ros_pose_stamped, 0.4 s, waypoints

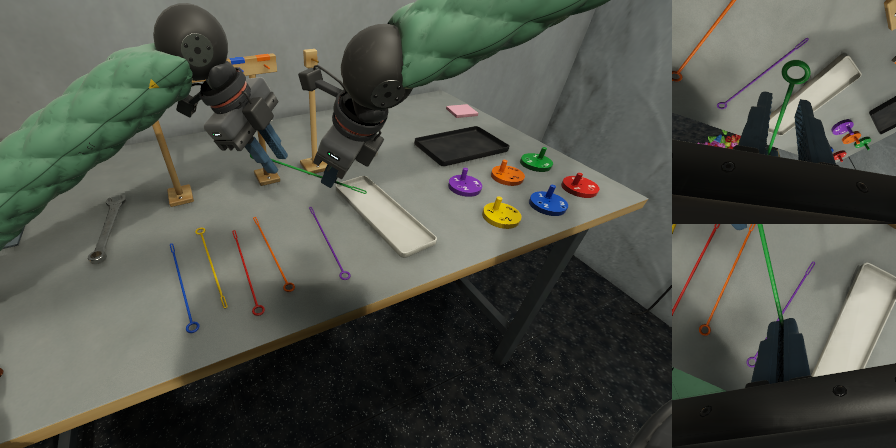R 599 -195 958, 41 15 -90, 68 -71 19, 3. L 674 -121 965, 2 -42 -91, 64 -69 34, 24. Camera 141 -32 1268, 72 -27 -64, -35 -94 0
right_pose: {position: {x: 0.5992, y: -0.1946, z: 0.9582}, orientation: {x: 0.897, y: 0.382, z: 0.222, w: 0.013}}
right_gripper: {position: 0.0025}
left_pose: {position: {x: 0.6743, y: -0.1209, z: 0.9647}, orientation: {x: 0.918, y: 0.333, z: -0.063, w: 0.207}}
left_gripper: {position: 0.0235}

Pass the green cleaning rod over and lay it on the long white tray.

right_pose: {position: {x: 0.5987, y: -0.1955, z: 0.9580}, orientation: {x: 0.899, y: 0.379, z: 0.219, w: 0.016}}
right_gripper: {position: 0.0003}
left_pose: {position: {x: 0.6746, y: -0.1191, z: 0.9697}, orientation: {x: 0.918, y: 0.332, z: -0.060, w: 0.209}}
left_gripper: {position: 0.0515}
